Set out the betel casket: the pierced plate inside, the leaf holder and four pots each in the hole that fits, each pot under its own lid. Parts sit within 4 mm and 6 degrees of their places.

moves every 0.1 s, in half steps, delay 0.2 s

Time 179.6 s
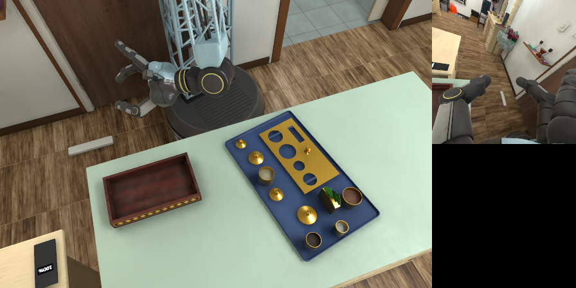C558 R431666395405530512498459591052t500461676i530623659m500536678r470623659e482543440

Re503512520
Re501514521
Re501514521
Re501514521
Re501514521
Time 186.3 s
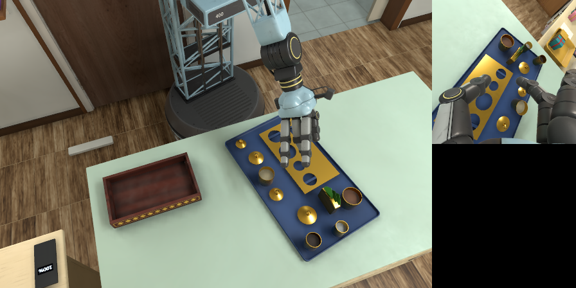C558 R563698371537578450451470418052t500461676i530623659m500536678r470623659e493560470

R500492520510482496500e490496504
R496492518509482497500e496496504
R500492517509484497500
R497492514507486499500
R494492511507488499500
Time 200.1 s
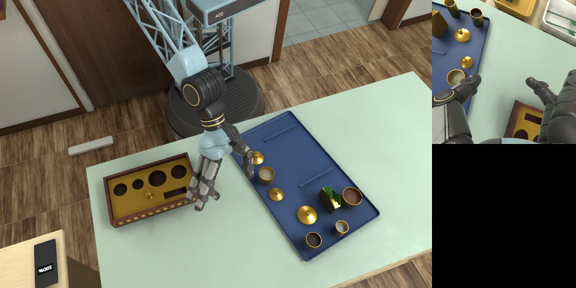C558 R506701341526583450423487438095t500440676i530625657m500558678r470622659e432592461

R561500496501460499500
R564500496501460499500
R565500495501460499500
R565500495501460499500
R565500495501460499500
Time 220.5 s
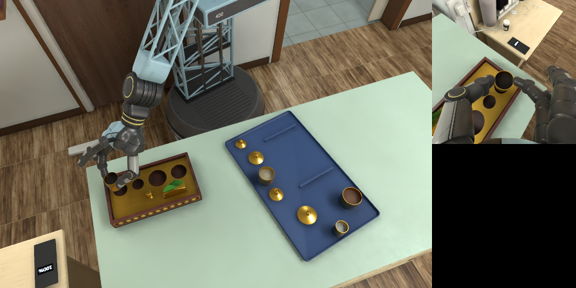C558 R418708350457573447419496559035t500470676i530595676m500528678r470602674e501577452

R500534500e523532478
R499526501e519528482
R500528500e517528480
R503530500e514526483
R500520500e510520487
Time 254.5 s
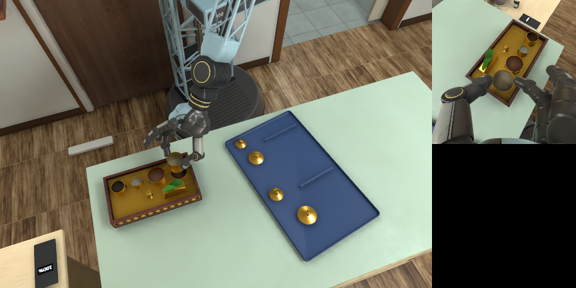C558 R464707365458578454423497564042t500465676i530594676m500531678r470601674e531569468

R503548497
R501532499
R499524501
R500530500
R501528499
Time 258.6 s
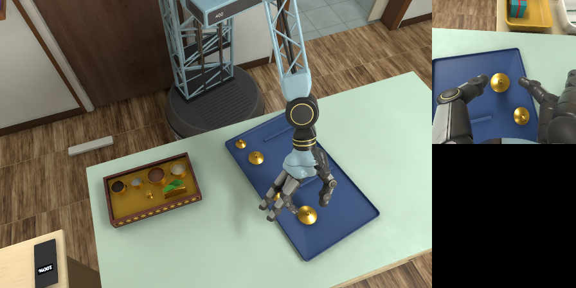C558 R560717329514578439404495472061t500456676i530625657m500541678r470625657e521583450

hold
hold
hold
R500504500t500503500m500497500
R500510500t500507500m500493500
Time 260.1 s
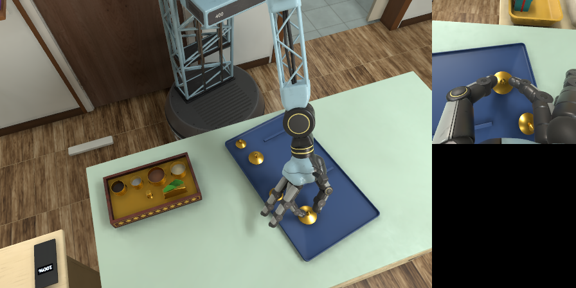C558 R561725329516578440404497471021t500475675i530622659m500520677r470623658e527587449

R500506500t500507498i500494505m500488496r500498502
R500506500t500501500i500500501m500499500r500500501
Ri500501499m500504501
Rr500502499
Rm500504501
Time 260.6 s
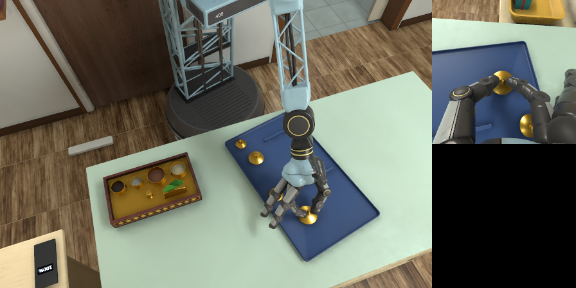C558 R561727329516578440404497471013t500479675i530622659m500515676r470624658e529589449

hold
Rr500501499
Rt500503500m500498500r500501499
Rt500504500m500496500
Rt500504500
Rt500504500m500496500r500502498
Rt500504500m500496500
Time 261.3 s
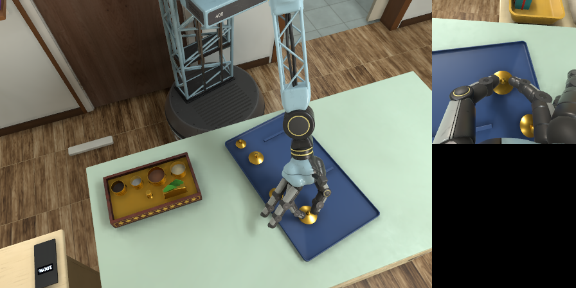C558 R561727329516578440404497471016t500479676i530624657m500519678r470623659e530589449

Rt500504500m500496500
Rt500501499m500498499
Rt500505498i500496503m500491496r500500499
Rt500509496i500493506m500485493r500496503
Rt500511496i500492506m500483493r500493506
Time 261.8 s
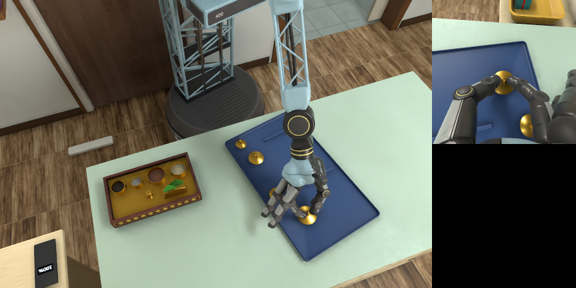C558 R561727329516578440404497471010t500482676i530624657m500516678r470622659e530589449

R500486500i500492506r500493505
R499462501t500511496i500492506m500485494r500495504
R496430501i500492505r500496503
R491404503i500492505r500494504
R480394506500502500500i500492505r500497502
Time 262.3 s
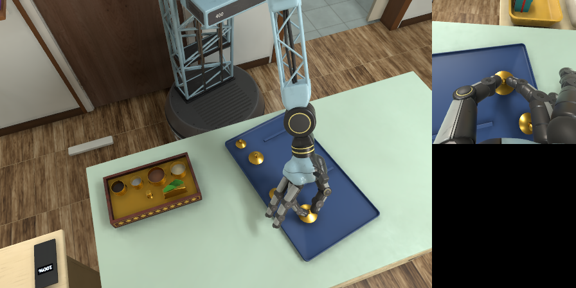C558 R561722329515578440404497471007t500483675i530613666m500514677r470611668e527587449

R463394511500504500500i500492505
R439414518500508500500i500492505r500499501
R415440522501510499500i500491504
R398468525501512499500
R390486528500512500500i500495502r500501499e477464537
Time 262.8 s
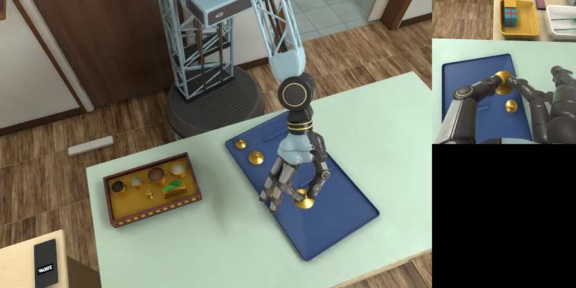C558 R552699332513578438403496475007t500483675i530601673m500514677r470607671e508573456

R389498530500514500500e493468535
R388500529500516500500e494472531
R385500529501516501500r500497502e496476527
R387500530501516501500e498478524
R391500532501518501500e498482521
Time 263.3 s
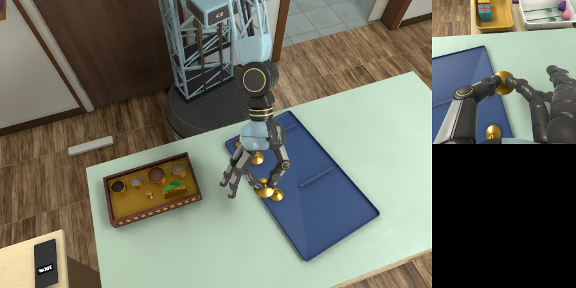C558 R524696339506578437401497487007t500483675i530595676m500514677r470608670e502564465

R388500529500518500500e497484520
R388500529500518500500r500501499e491488517
R388500529501518501500e489490514
R390500528501518501500e484490513
R390500528500518500500r500498501e479490510
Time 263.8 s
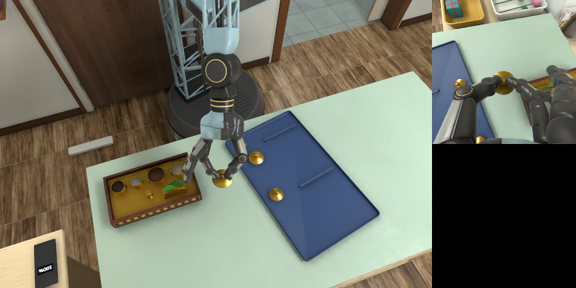C558 R496696346497578437400497501007t500483675i530595676m500514677r470604672e501559471

R388502529500516500500e474492508
R382500532501516501500r500496502e469492508
R380502532501516501500e466496505
R391508529500514500500e469500500
R399526526500514500500r500497501e489512483
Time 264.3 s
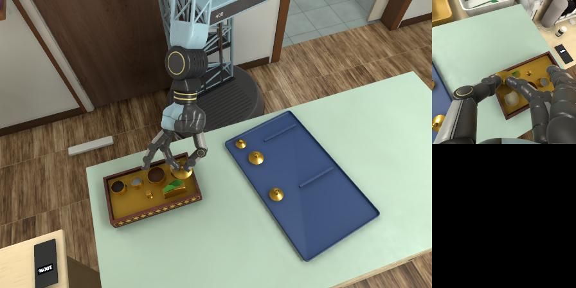C558 R467696354488578439401497515007t500483675i530595676m500514677r470602673e495557473

R412548522500512500500e520530461
R443564514501508501500r500497501e541544445
R473564507r500496502e548546447
R493544501e540536461
R500522500499502501500e526520480
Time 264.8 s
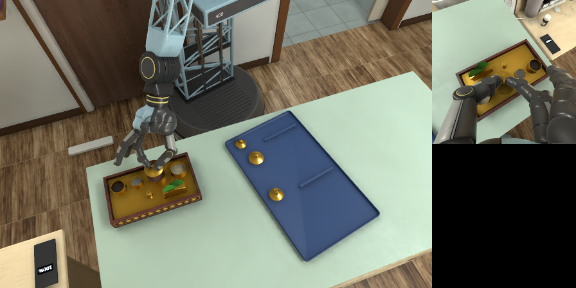C558 R447706359483579440403497524007t500484675i530595676m500514677r470598675e494562467

Re513506493
hold
hold
hold
hold
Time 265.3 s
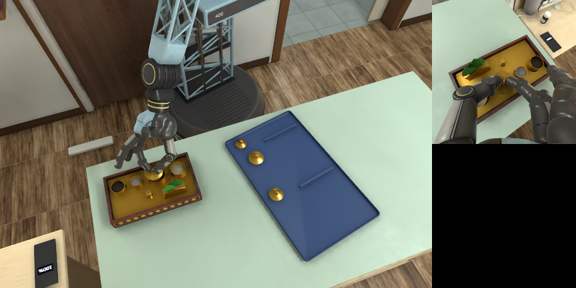C558 R446711359482578440403497525007t500484675i530595676m500514677r470595676e499566462

R503504500
R507510499
R507510499
R503508500
R500508500
R500512500
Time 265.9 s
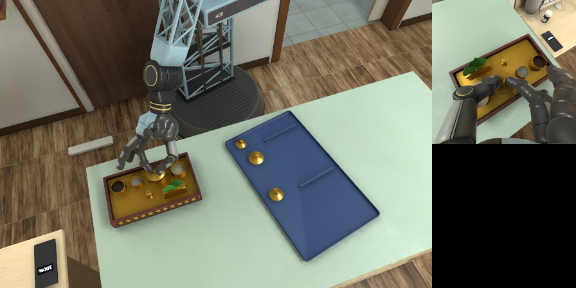C558 R447712359482578440403497525007t500484675i530595676m500514677r470595677e501567461

R501512499
R500508500
R500504500
hold
hold
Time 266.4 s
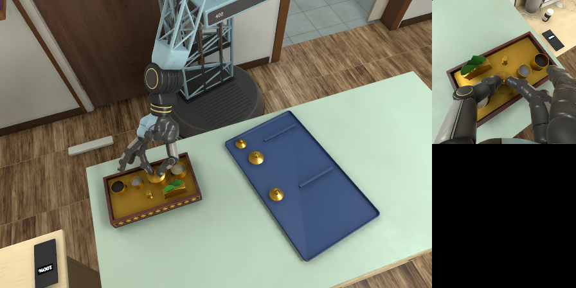C558 R447714359482578440403497525007t500484675i530595676m500514677r470595677e502569459

Rt500505498m500492497
Rt500499500m500499500
Rm500501500
Rt500499500
Rt500499500m500500499
R500500500t500498500m500501500
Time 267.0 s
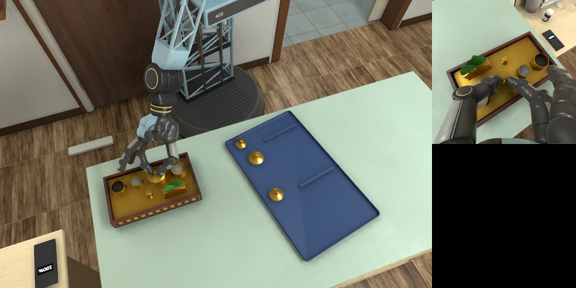C558 R447715359482578440403497525011t500482675i530595676m500517678r470595677e502569459

R500498500t500494500i500502499m500504500r500502499
R500492500t500489500i500514492m500510500r500515491
R500482500i500520489r500517491
R504472501t500494500i500518490r500517490
R523464506500498500500i500513491r500515489
R545464512501494499500i500511491r500511491
R573474520501490499500i500509493r500510492
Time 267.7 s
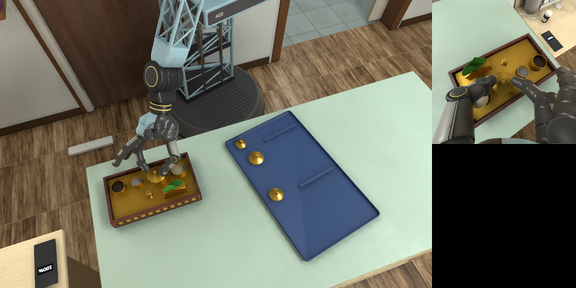C558 R447712359482578440403497525030t500472676i530612667m500526678r470611668e501567461

R592486525501488499500
R607496526501486501500i500503498
R606498528501484501500
R604500529503482500500e541486530
R603500528501482499500e529484530
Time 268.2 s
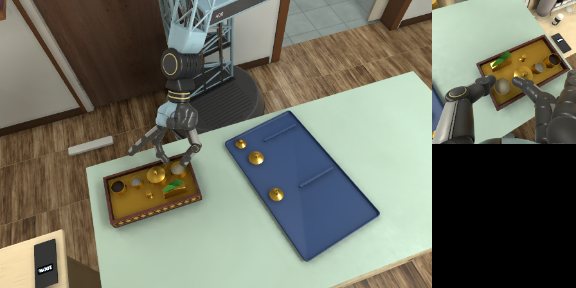C558 R466706364487579440402497517032t500472676i530624657m500527678r470625657e510561470

R604500526501482499500e531486528
R607502526503480500500
R607500526503480500500
R604500529503480500500
R604504529501482499500
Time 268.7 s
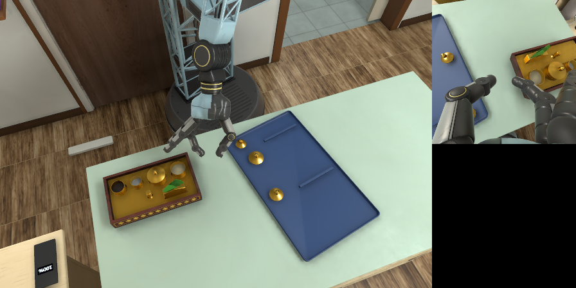C558 R492706370496579439400496501032t500472676i530625657m500527678r470624657e521558477

R603508528501484499500
R597526525503484500500
R586542522503486500500e551522495
R555558513501490499500e551536478
R525558506e545542469
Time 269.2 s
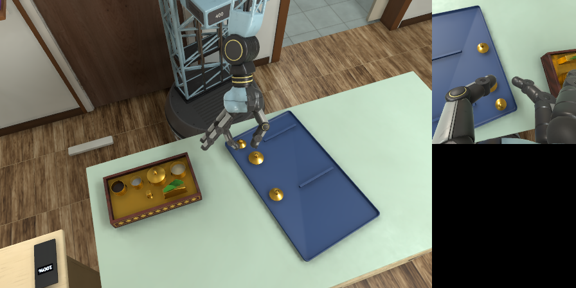C558 R519708377505580441401496486032t500472676i530625657m500527678r470624657e532557483

R504540501
hold
hold
hold
hold
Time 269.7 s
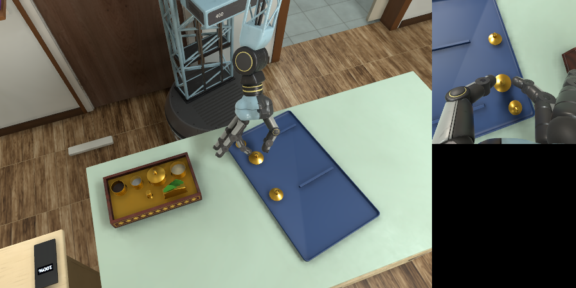C558 R526719379508581441402497482032t500472676i530624657m500527678r470624657e541565478

R500512500t500503500m500498500
R501522501t500504500m500496500
R501530501t500504500
R501528501t500504500m500496500
R500526500t500501500m500499500
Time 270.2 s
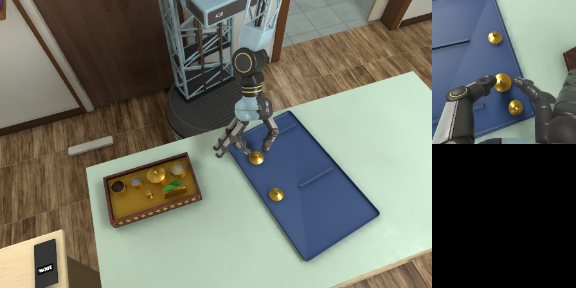C558 R526721379508581441402497482028t500473676i530624657m500525678r470624657e542566477

R501520499t500504499i500499501m500494498r500499501
Rt500501500i500500499m500499500r500500499
Rt500502499i500499500m500497499r500499500
Rt500506498i500497502m500492498r500497502
Rt500499501i500503497m500502501r500503497
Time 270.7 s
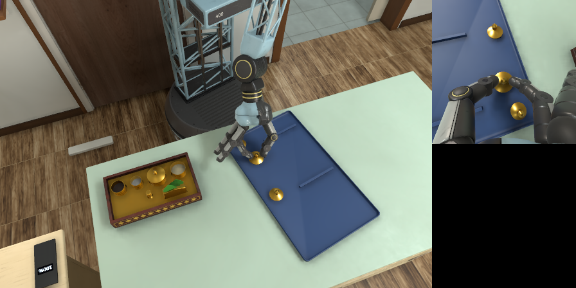C558 R526726379508581441402497482019t500477675i530624658m500520677r470624658e547571474

Rt500502500i500504496m500497500r500505496
Rt500499501i500507494m500503502r500507494
Rt500503501m500498501
Rt500503501m500498501
Rt500504501i500504496m500496501
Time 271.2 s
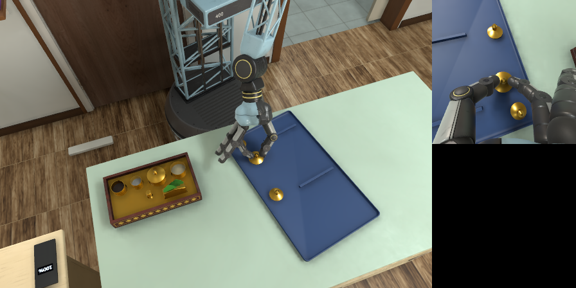C558 R526726379508581441402497482015t500479675i530619662m500518677r470621660e547571474

Rt500505500m500495500
Rt500501500m500495500
Rt500504498i500502498m500494497
Rt500508496i500499500m500488494r500498502
Rt500512495i500496504m500483492r500494505
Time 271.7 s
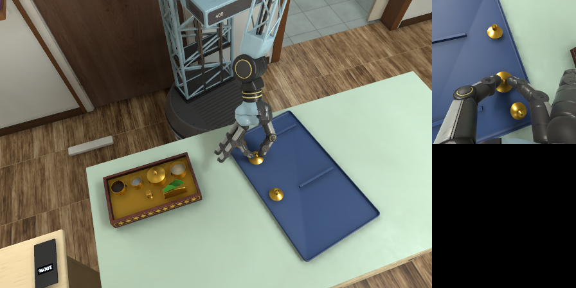C558 R526726379508581441402497482010t500482676i530621660m500515679r470622659e547571474

Ri500493505r500491507
R497488500i500494504r500491507
R494468500i500493505r500493505
R482444496i500492505
R462430493501504501500i500492505r500499501
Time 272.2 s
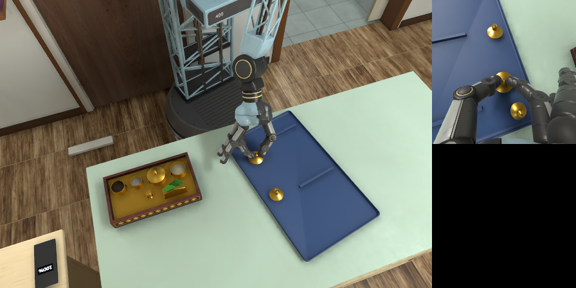C558 R526726379508581441402497482007t500483675i530613667m500514678r470612668e546570474

R438432485501508501500e419446523
R420446481500512500500i500494503r500501499e418460511
R404466477500514500500
R398482477500518500500i500495502
R397490475500520500500i500495502r500497502
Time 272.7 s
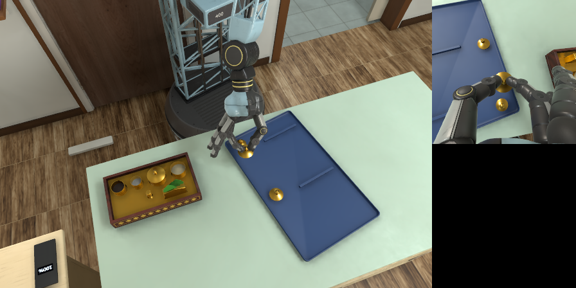C558 R515711377505581441401496487007t500483675i530603673m500514678r470608670e531559480

R397496475500520500500
R396500474500520500500i500496502r500496502
R396500477500520500500r500499500e448508473
R398500477500518500500
R400502475500516500500r500497501
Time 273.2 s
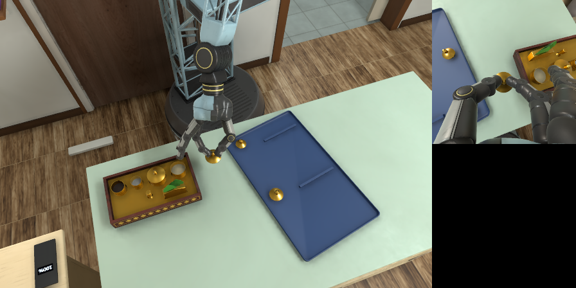C558 R489709370496581441400497503007t500483675i530596675m500514678r470604672e518559475

R412506480500512500500r500495503
R434510484500510500500
R458508491r500495502
Rr500498501
hold
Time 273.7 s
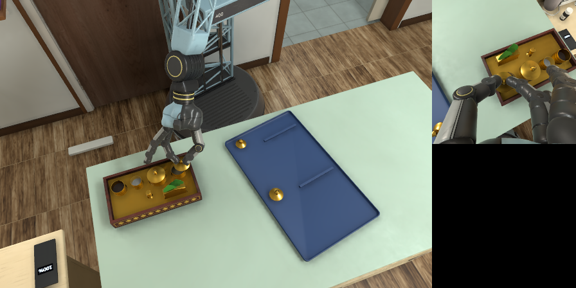C558 R466710365489581442401497516007t500484675i530594677m500514678r470600674e505561468

R501498501r500498501
R500500500r500498500
hold
R500506500r500498500
R500510500499502501500
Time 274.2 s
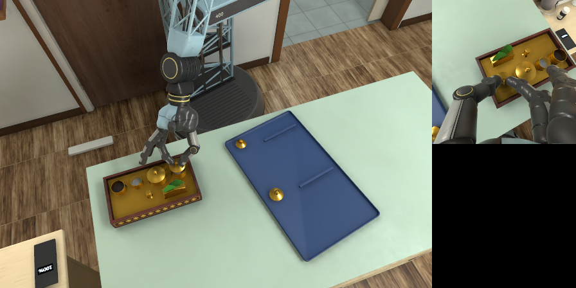C558 R464710365488581442401497516007t500484675i530594677m500514678r470596676e504562467

R500514500
R501512501
R499512501500500500500
R499512501
hold
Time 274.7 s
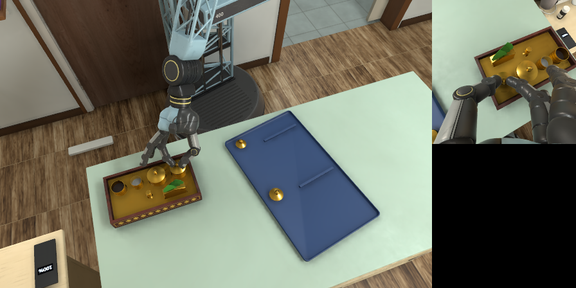C558 R464713365487580442402497517007t500484675i530594677m500514678r470594676e508564465

hold
hold
hold
R501502499t500505498m500491497
Rt500499500m500499500
Rm500501500
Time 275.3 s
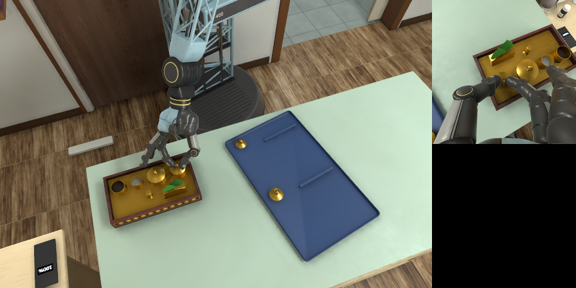C558 R463714365487581442402497517007t500484675i530594677m500514678r470594676e509565464

R500502500t500499500
Rt500499500m500501500
Rt500499500i500502499r500502499
R500496500t500495500i500504498m500505500r500504498
R500490500t500490500i500516491m500510500r500517491
R500478500i500517491m500510500r500520489
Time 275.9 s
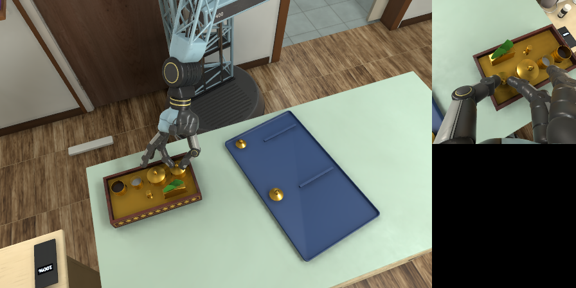C558 R463715365487581442402497517012t500481676i530595676m500517678r470595676e509566464

R504470501i500516490r500517490
R524460496500498500500i500515489m500503500r500515489
R550456488500496500500i500512490r500511492
R584464479500492500500
R603476474500488500500i500505496r500504497
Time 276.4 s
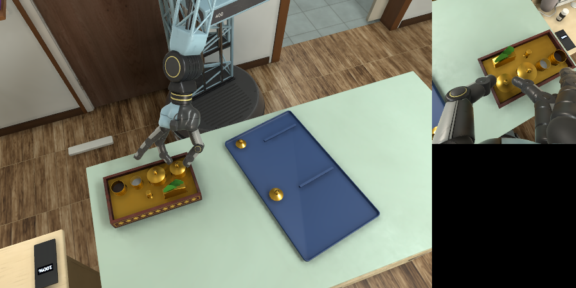C558 R466708364488580442401497516031t500472676i530617663m500527678r470618662e506562468

R615488471500484500500
R615492471497482500500
R615498474499482499500e528506497
R619500473499482499500e521508493
R612500471499482501500e517510492
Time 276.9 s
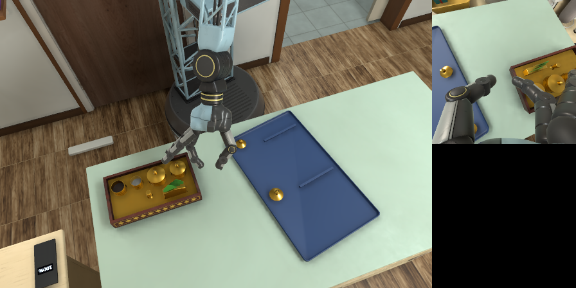C558 R493703357495580440400497504032t500472676i530625657m500527678r470625657e511559472

R613504472499480501500e521514487
R616510473499480499500
R612516471499482499500
R606534474499484499500
R598552477499486499500
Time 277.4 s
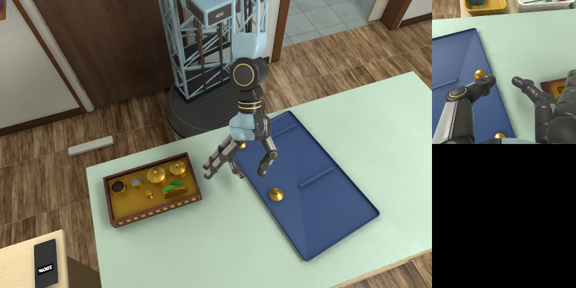C558 R522704350504580440401496489032t500472676i530624657m500527678r470625657e516562470

R565566483499488499500
R535564490497492500500
R510542496497496500500
hold
hold
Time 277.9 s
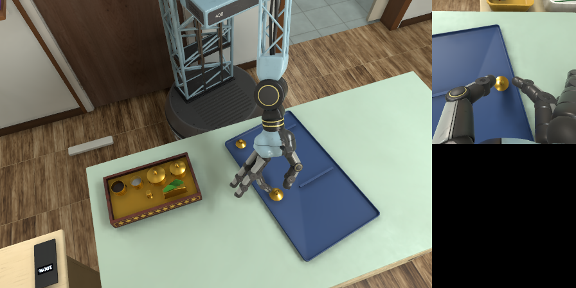C558 R539718346510579440402496479032t500472676i530624657m500527678r470625657e531573462

hold
R503500500
hold
R500502500t500502500m500498500
R501512501t500505500m500495500
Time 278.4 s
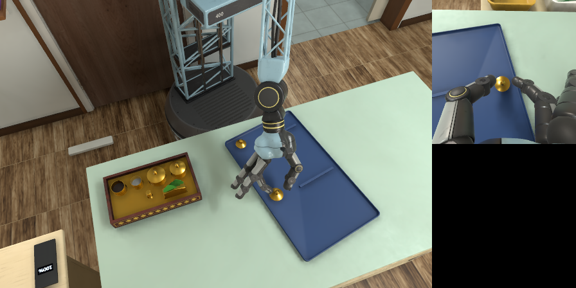C558 R540719346510579439402496478032t500472676i530624657m500527678r470625657e535575462

R503524503
R503532503t500504500m500495500
R501532501t500503499i500499501m500495498
R500524500t500501500i500500499m500499500e509518489
R497518500t500502499i500499500m500496499e501512490
